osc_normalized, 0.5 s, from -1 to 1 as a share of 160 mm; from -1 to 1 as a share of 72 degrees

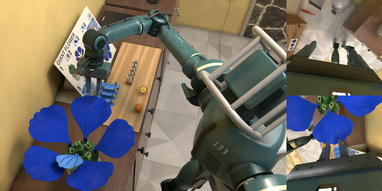R 441 -325 325, 11 21 -97, 91 -42 1, 26. L 407 235 298, 0 0 -100, 0 -100 0, 110. Base. Camera 467 447 1242, -17 -61 -78, -98 21 5

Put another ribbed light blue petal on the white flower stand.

[-0.330, -0.714, -0.349, -0.005, 0.002, 0.001, 0.52, 0.000, 0.000, 0.000, 0.000, 0.000, 0.000, -1.00, 0.000, 0.000, 0.000]
